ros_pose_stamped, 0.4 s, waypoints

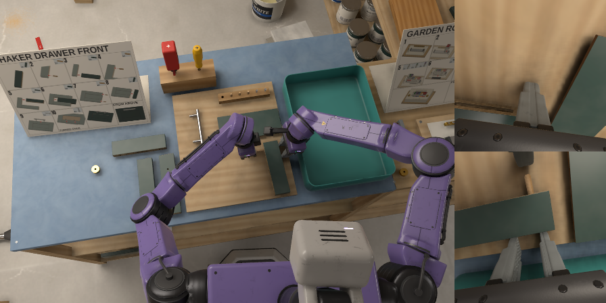R 506 -76 888, -2 14 -99, 99 13 0, 30. L 503 40 887, 2 -19 -98, 99 13 0, 0. Base. Camera 86 125 2066, 33 -1 -94, -4 -100 0
right_pose: {position: {x: 0.5056, y: -0.0761, z: 0.8880}, orientation: {x: -0.658, y: -0.750, z: -0.047, w: 0.053}}
right_gripper: {position: 0.0303}
left_pose: {position: {x: 0.5034, y: 0.0404, z: 0.8873}, orientation: {x: 0.657, y: 0.748, z: -0.064, w: 0.072}}
left_gripper: {position: 0.0000}
base: {forward: 0.0000, left: 0.0000, turn_left: 0.000}

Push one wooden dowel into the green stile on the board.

left_pose: {position: {x: 0.5053, y: 0.0280, z: 0.8872}, orientation: {x: 0.657, y: 0.748, z: -0.064, w: 0.073}}
left_gripper: {position: 0.0003}
